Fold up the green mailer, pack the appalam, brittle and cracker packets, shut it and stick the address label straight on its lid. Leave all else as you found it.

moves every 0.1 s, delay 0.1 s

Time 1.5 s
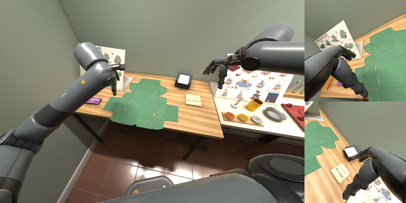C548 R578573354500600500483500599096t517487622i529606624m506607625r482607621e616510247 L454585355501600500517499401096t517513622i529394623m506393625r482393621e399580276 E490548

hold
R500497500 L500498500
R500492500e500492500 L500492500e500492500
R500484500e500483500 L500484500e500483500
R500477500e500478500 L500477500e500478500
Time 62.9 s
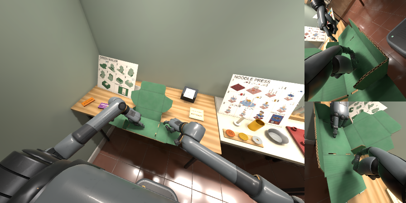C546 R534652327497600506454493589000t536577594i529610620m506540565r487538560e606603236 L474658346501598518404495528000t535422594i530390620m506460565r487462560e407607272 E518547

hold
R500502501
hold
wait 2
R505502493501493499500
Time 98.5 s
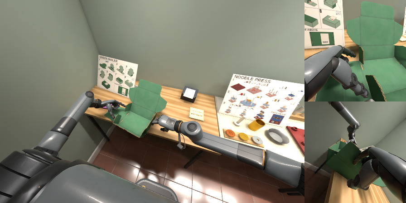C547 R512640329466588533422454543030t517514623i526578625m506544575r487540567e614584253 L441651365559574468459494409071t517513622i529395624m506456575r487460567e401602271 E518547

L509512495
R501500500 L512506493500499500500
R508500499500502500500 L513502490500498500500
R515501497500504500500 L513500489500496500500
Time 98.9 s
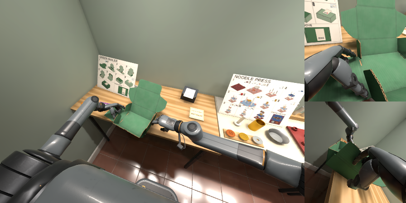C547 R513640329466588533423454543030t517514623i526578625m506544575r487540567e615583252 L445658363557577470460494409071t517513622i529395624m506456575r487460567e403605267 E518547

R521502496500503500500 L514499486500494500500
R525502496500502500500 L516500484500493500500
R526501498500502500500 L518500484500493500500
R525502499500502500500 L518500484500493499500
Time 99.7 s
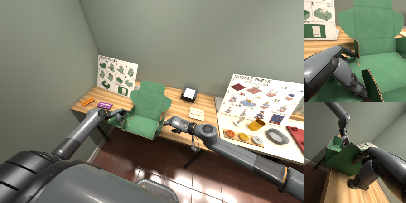C547 R530641328467588534424454546030t517514623i526578625m506544575r487540567e619585238 L457657352561577481476495403071t517513622i529395624m506456575r487460567e403607251 E518547

hold
hold
hold
hold
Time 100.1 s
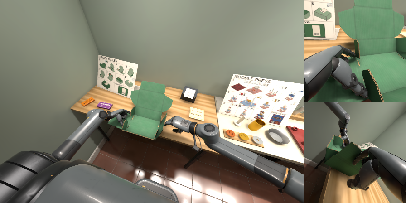C547 R531641328467588534424454545030t517514623i526578625m506544575r487540567e619586238 L458657351561577481477495403071t517513622i529395624m506456575r487460567e403607250 E518547

R500499499
hold
R500499499
hold
hold
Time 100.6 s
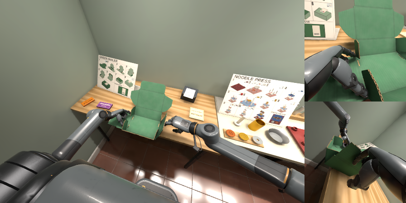C547 R531641328467588534424454545030t517514623i526578625m506544575r487540567e619586238 L458657351561577481477495403071t517513622i529395624m506456575r487460567e403607250 E518547

hold
hold
hold
hold
hold
hold
hold
Ri500500499
hold
hold
Ri500501500
hold
Ri500501501
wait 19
L491492502498500495500t500497501i500503501
L483483504496499489500t500499500i500501500
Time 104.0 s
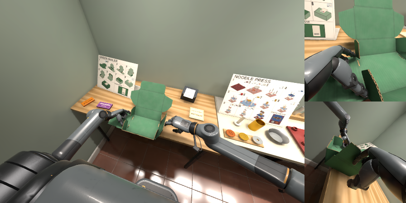C547 R531641328467588534424454545030t517514623i526578625m506544575r487540567e619586238 L457656352564575480477494403070t517512622i529395624m506456575r487460567e402607251 E518547

L484479505495499486500
L491478503495500484500i500499500
L496478501495500483500
L498479500494500482500
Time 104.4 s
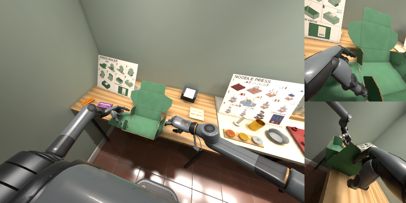C547 R531641328467588534424454545030t517514623i526578625m506544575r487540567e619586238 L453646353579557476476493403070t517512622i529395624m506456575r487460567e402607252 E518547

L500482500494500482500
L503486500495500483500
L506489499495500483500
L508491498494500483500
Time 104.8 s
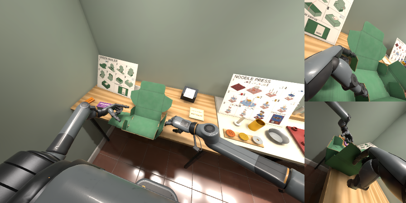C547 R531641328467588534424454545030t517514623i526578625m506544575r487540567e619586238 L454639353590535473474492404069t517512622i529396624m506456575r487460567e405609254 E518547

L511495498495500483500
L514498499495500482500
L517502500496500482500
L519504500497500484500
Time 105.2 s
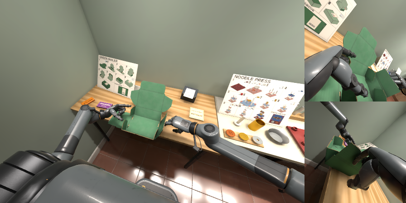C547 R531641328467588534424454545030t517514623i526578625m506544575r487540567e619585238 L460636352596505471472492404069t517512622i529396624m506456575r487460567e413614256 E518547

L513504500498500491500
L504501499499500497500
L500500499
hold
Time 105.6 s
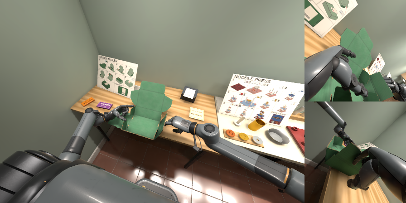C547 R531641328467588534424454545030t517514623i526578625m506544575r487540567e619585238 L463637352596496471471493405069t517512622i529396624m506456575r487460567e416616256 E518547

hold
hold
hold
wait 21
L500506500
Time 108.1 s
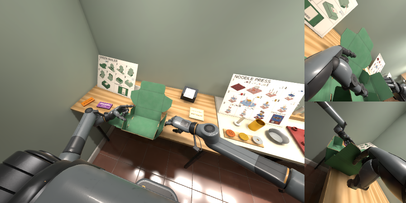C547 R531641328467588534424454545030t517514623i526578625m506544575r487540567e619585238 L463637352596496471471493405069t517512622i529396624m506456575r487460567e416616256 E518547

L501511501500501500500t500501500i500499500
L501512501
L500511500
L500510499
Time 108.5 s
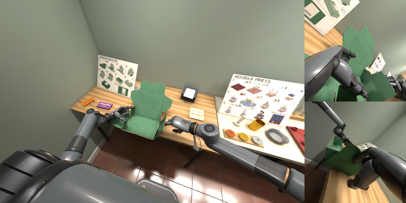C547 R531641328467588534424454545030t517514623i526578625m506544575r487540567e619585237 L464642352595496470470493405070t517513622i529396624m506456575r487460567e417617258 E518547

L500508500
L500507500t498500500
Lt497500500
L500506500498500501500t496500500i500498499
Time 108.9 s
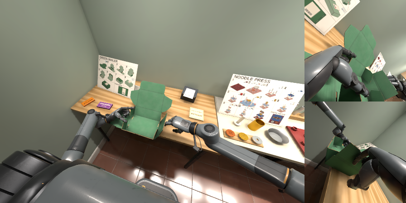C546 R531641328467588534424454545030t517514623i526578625m506544575r487540567e619586238 L464643353595496470470494405069t520512622i529396624m506456575r487460567e418617260 E518547

hold
L499506499t495500500i500497499
Lt495501499i500495498
Lt497499500i500500499
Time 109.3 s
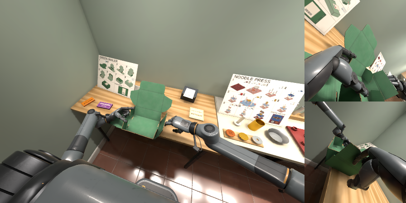C546 R531641328467588534424454545030t517514623i526578625m506544575r487540567e619586238 L464643353595497470470494405069t518512622i529397624m506456575r487460567e418617260 E518547

L499507500t498493501i500504500
L499508499497500501500i500503500
L499508498496500501500i500501499
Li500498498
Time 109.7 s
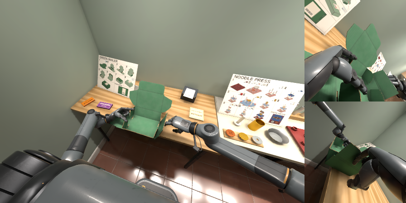C546 R531641328467588534424454545030t517514623i526578625m506544575r487540567e619586238 L463643352595497470470493405056t518505624i528408627m506456575r487460567e417617260 E518547

L499508499496499501500
L499509499
L499511499495500501500t498499499i500499499
L499512499495500501500t498497499i500502499
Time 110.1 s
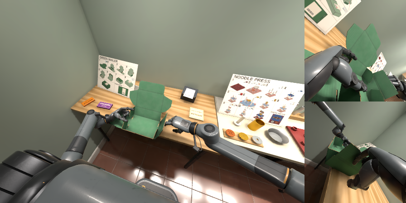C546 R531641328467588534424454545030t517514623i526578625m506544575r487540567e619586239 L463643352596497471471492405054t519502624i528407626m506456575r487460567e417617259 E518547

L499512499495500501500i500502499
L499513498494500502500t497497499i500502499
L499513498494500502500t497495500i500504500
L499514499494499501500t497495500i500505500
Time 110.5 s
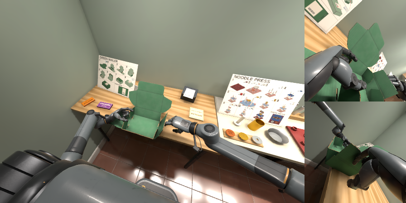C546 R531641328467588534424454545030t517514623i526578625m506544575r487540567e619586239 L463643352596497471471490405042t521495624i527418625m506456575r487460567e417617258 E518547

L499514500494499501500t496495500i499505500
L499513500i500505500
L499512500495500501500t495498499i499504500
Lt495498500i500503501
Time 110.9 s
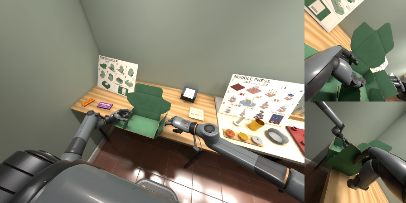C546 R531641328467588534424454545030t517514623i526578625m506544575r487540567e619586239 L463644351596497472472487405028t522489624i525432624m506456575r487460567e416617258 E518547

Lt495496500i500502501
Lt494495500i500502501
Lt494495500i500503501
Lt494495500i500502501
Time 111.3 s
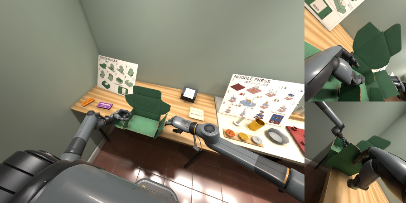C546 R531641328467588534424454545030t517514623i526578625m506544575r487540567e619586238 L463645351596497472472484405016t523481624i525441624m506456575r487460567e416616257 E518547

Lt494494500i500503501
Lt494494499i499504500
Lt495494499i500505500
Lt495496500
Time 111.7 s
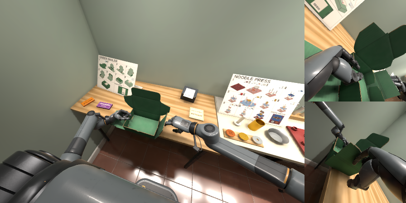C547 R531641328467588534424454545030t517514623i526578625m506544575r487540567e619585238 L463646351596497472472484405003t521471623i524447625m506456575r487460567e416616257 E518547

Lt496497501
Lt496497501
Lt497496500
Lt497495500
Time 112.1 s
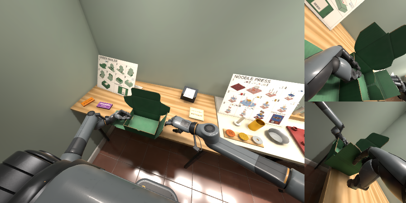C547 R531641328467588534424454545030t517514623i526578625m506544575r487540567e619585238 L463646351596497472472484405000t519464624i524449625m506456575r487460567e416616257 E518547

Ri500500499 Lt498495500
Lt498495500
Lt499495498i499505498m500500499
R499500499 Lt500489496i499511496m500500497r500500498
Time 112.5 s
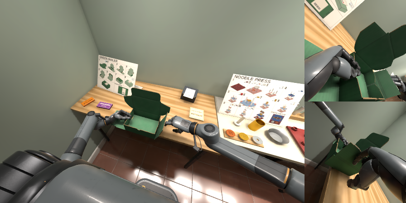C547 R531641328467588534424454545030t517514623i526578624m506544575r487540567e619585238 L463647350596497472472484405000t518461624i524449625m506456575r487460567e416616257 E518547

R493497496503501500500 Lt501484494i499516493r500500497
R486493493505503501500 Li499516493m500500497r500500497
R483492491506503501500i500501501 Lm500500497r500500497
R483492492506503501500 Lt502485494m500500497r500500497
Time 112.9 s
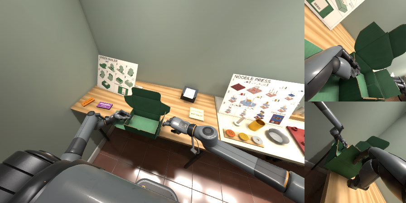C546 R526638325467585540425450545030t517514623i526578625m506544575r487540567e619587236 L463646350596496472472484405000t517459623i524451625m506456571r487460563e416616257 E518547

R482493498503501500500 Lm500500497r500500497
R480495504498499499500 Lm500500497r500500497
R481498509495497500500 Lm500500497r500500497
R482501511493495501500 Lm500500497r500499498
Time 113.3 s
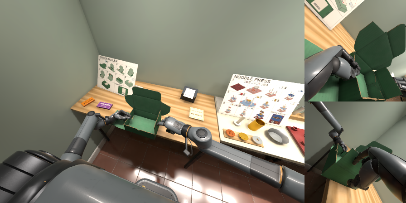C547 R518636326467586540425451544030t517514623i526577625m506544575r487540567e618584244 L463646350596496472472484405000t517459623i524451625m506456567r487460559e416616257 E518547

R483505509495496500500 Lm500500497r500499498
R483509507497498499500 Lr500499499
R485514505i500503500 Lm500499498r500499499
R488515504499500498500i500504500 Lr500499499
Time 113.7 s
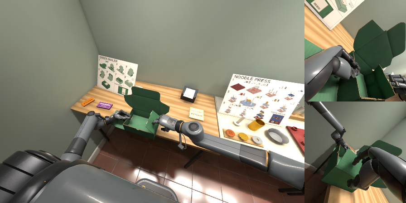C546 R512639329465588534423453544029t517514623i526576625m506544575r487540567e615583253 L463646351596497472472484405000t516459623i524451625m506456564r487459557e416616257 E518547

R493511502 Lr500499499
hold
Lr500499500
hold
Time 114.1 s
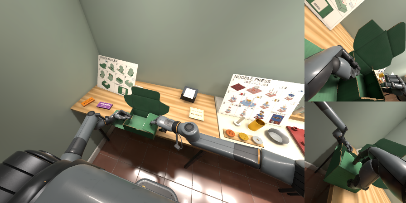C546 R510642330467588533423454544031t517514623i526579625m506544575r487540567e612584255 L463646351596497472472484405000t516459623i524451625m506455563r486458556e416616257 E518547

hold
L500504500t503482493i499518491
R498501502 L500505500t504473487i498527484m500500501
R490505506499498501500 L499505500t505472486i498528483
R482509510497497502500t500503500i500498500 Li498528483
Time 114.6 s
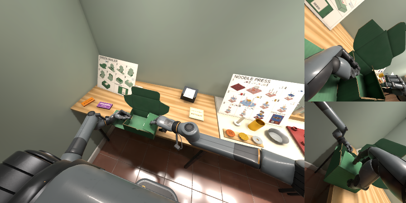C546 R509642330467588533423454544031t517514623i526579625m506544575r487540567e611586257 L463647351596496472472484405000t516458623i524452624m506455564r486457557e416617257 E518547

R485508508496498500500t500504500i500497500 Lt505472486
R494505504497499496500t500510499i499490499m500500498r500500498 Lm500500499
R498504501497499494500t501509499i500494499m500500497r500500497
R498504501496500493500
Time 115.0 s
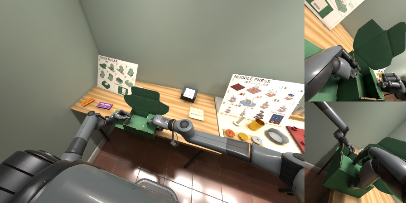C546 R505644332466590528421456544030t516514623i526577625m506544574r487540566e608584262 L463647351596497472472484405000t515457622i524452624m506455564r486457557e416617257 E518547

R498504501496500492500t501507500
R498505501495500491500
R498506500494500490500
R498506500494500490500e479457529
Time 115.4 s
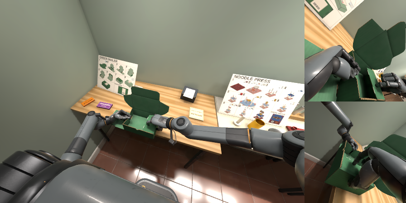C546 R505645332476594523417468546027t516516623i526576624m506544572r487540564e605569273 L463646351596497472472484405000t515457622i524452624m506455563r486457557e416617257 E518547

R499506500495499491500e478461524
R500505500495499492500e477468520
R500504499497500494500t502506500i500494500r500501499e486479511
R500502499e493490505
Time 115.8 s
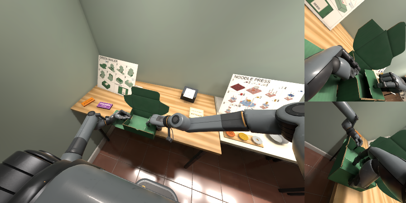C546 R505647332488598516414482547024t516519623i526575624m506544572r487540564e597554284 L463647351596496472472484405000t515457622i524452624m506455563r486457557e417617257 E518547

Ri500494500
Rt501506499i500493499
hold
Rt501506499
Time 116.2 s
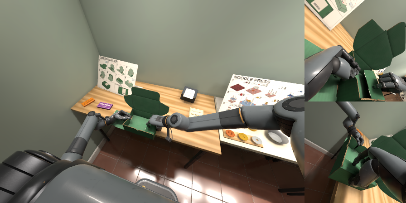C546 R505648332491598516414484548021t516521623i526573625m506544572r487541563e595551285 L463647351596496472472484405000t515457622i524452624m506455563r486457557e417617258 E518547

R500501501
hold
R500502501499500499500
R500502501498500497500
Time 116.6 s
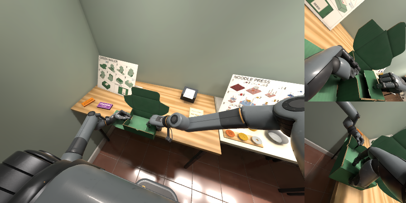C546 R506648332491598515414484548020t516521623i526573625m506544572r487541563e595552285 L463647351596496472472484405000t515457622i524452624m506455563r486457557e417617258 E518547

R500503500498500496500
R500503500498500496500i500493499m500500499
R501503500497500496500
R501503500497500496500
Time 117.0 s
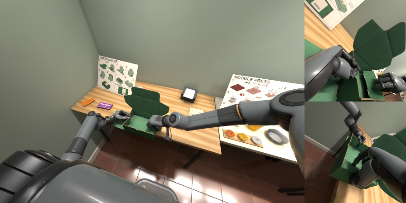C546 R506648332496599512413490548018t516523623i526572625m506544571r487541563e590546288 L463647351596496472472484405000t515457622i524452624m506455563r486457557e417617258 E518547

R501502500498500496500t500504500
R501502500499500497500i500494499
R501502499499500498500i500493499
R502501499
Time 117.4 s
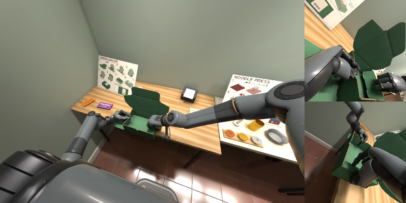C546 R507649331500599510413495549015t516525623i526571624m506544571r487541563e587543289 L463647351596496472472484405000t515457622i524452624m506455563r486457557e417617258 E518547

Rt500503500i499493499
Ri499493499
Ri499492499
Rt500503499
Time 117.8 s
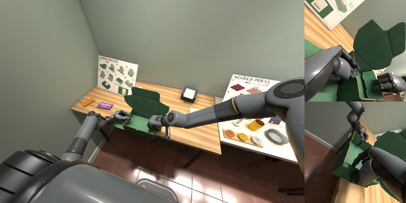C546 R507649331501600509413496549012t516527623i526569625m506544571r487541563e586542289 L463647351596496472472484405000t515457622i524452624m506455563r486457557e417617258 E518547

Ri499492498
Rt501504499
hold
Rt501504499i500493498
